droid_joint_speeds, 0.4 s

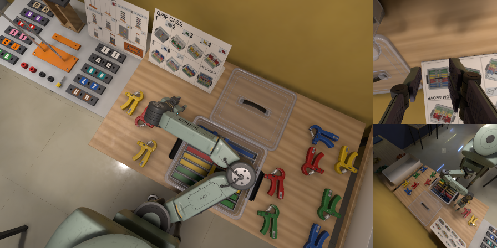R joints 40 109 -79 126 -102 92 -80, 691 146 180, 55 -10 -83, 21 98 3, 36. Torso joints 606. Base. Camera 416 -35 1090, 22 12 -97, 47 -88 0

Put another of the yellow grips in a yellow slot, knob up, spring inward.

[0.00, 0.00, 0.00, 0.00, 0.00, 0.00, 0.00, 0.70, 0.000, 0.037, 0.066, 0.000]
